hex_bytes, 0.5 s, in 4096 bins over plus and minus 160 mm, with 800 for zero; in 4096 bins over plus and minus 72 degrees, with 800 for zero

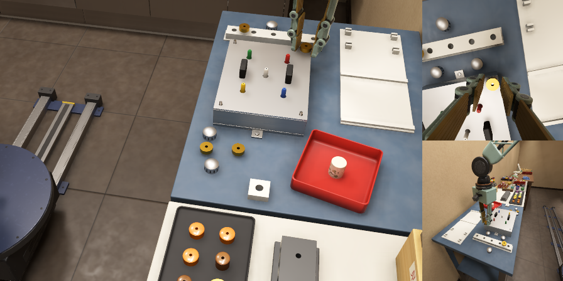R 236 707 956, 0 100 0, 87 0 -49, 38. Camera 782, 1 74 67, 100 -1 0

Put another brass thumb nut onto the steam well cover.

7AF7F468E7FE801730C8E
